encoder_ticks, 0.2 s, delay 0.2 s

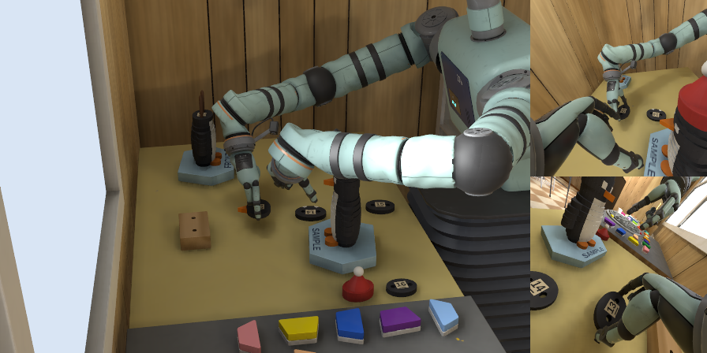R joints 78 20 -46 64 113 -89 -10, 556 58 45, -17 0 -98, 5 100 -1, 41, tips 13 2 105, 12 76 105, 6 37 53. L joints 83 84 -71 105 151 -61 -1, 490 199 151, -39 -32 -87, -64 77 0, 44, tips 13 0 104, 13 -77 105, 5 -36 62. Torso joints 151. Base. Camera 625 1424 805, -6 -89 -45, -100 8 -2
2940,2278,1522,2781,3332,1036,1938,41,13,2,105,12,76,105,6,37,53,2998,3008,1240,3239,3771,1355,2036,44,13,0,104,13,-77,105,5,-36,62,151,0,0,2048

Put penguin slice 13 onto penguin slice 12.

2893,2390,1498,2976,3134,1180,2272,27,13,13,105,13,66,106,6,38,53,2997,3008,1240,3238,3771,1355,2035,44,13,-1,104,13,-78,105,5,-36,62,151,0,0,2048
